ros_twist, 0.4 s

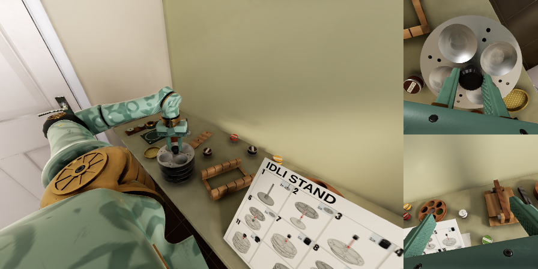R 440 -297 454, 85 19 -50, 22 -98 0, 110. L 269 515 165, 0 0 -100, -83 56 0, 32. Base. Head 59 34. Camera 134 75 537, 43 71 -56, 85 -52 0

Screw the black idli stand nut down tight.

right_twist: {linear: {x: 0.000, y: 0.000, z: 0.000}, angular: {x: 0.00, y: 0.00, z: 0.00}}
right_gripper: {position: 0.110}
left_twist: {linear: {x: 0.001, y: 0.001, z: 0.011}, angular: {x: 0.02, y: -0.01, z: 0.95}}
left_gripper: {position: 0.047}
cmd_vel: {linear: {x: 0.000, y: 0.000}, angular: {z: 0.000}}
head: {pan: 0.00, tilt: 0.00}
